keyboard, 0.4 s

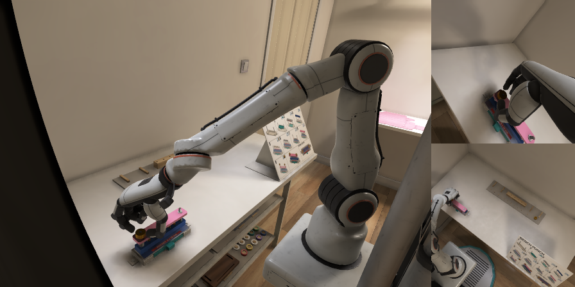R -170 526 538, 0 100 0, -97 0 25, 18, tips 24 39 155, 24 95 157, 9 62 105, -14 57 93, -30 55 85. Base. Camera 1406, 3 41 91, 100 -7 0

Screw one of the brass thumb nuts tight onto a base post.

> x7 thumb 1 5 0 index 1 -5 0
